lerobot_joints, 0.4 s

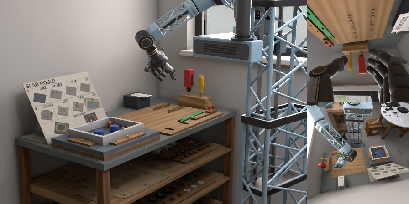R joints 37 79 57 96 -106 90 63, 756 -160 1076, 4 -64 -76, 100 -1 6, 57, tips 0 -41 176, 30 39 178, 0 39 178, -30 39 178. Torso joints 825. Base. Camera -1215 1608 1543, 75 -63 -23, -64 -76 -1
{"j1.pos": 37.0, "j2.pos": 79.5, "j3.pos": 57.4, "j4.pos": 95.9, "j5.pos": -106.0, "j6.pos": 89.7, "j7.pos": 62.5, "grip.pos": 37, "thumb_x.pos": 0.0, "thumb_y.pos": -41.3, "thumb_z.pos": 175.6, "index_x.pos": 30.3, "index_y.pos": 39.0, "index_z.pos": 178.0, "middle_x.pos": 0.0, "middle_y.pos": 39.1, "middle_z.pos": 178.1, "ring_x.pos": -30.3, "ring_y.pos": 39.1, "ring_z.pos": 178.1, "t1.pos": 825.5, "forward.pos": 0.0, "left.pos": 0.0, "turn_left.pos": 0.0}

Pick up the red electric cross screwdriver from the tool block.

{"j1.pos": 42.4, "j2.pos": 76.1, "j3.pos": 53.3, "j4.pos": 97.1, "j5.pos": -113.0, "j6.pos": 83.4, "j7.pos": 50.4, "grip.pos": 38, "thumb_x.pos": 0.0, "thumb_y.pos": -41.3, "thumb_z.pos": 176.1, "index_x.pos": 30.3, "index_y.pos": 39.4, "index_z.pos": 178.0, "middle_x.pos": 0.0, "middle_y.pos": 39.5, "middle_z.pos": 178.1, "ring_x.pos": -30.3, "ring_y.pos": 39.5, "ring_z.pos": 178.1, "t1.pos": 824.8, "forward.pos": 0.0, "left.pos": 0.0, "turn_left.pos": 0.0}
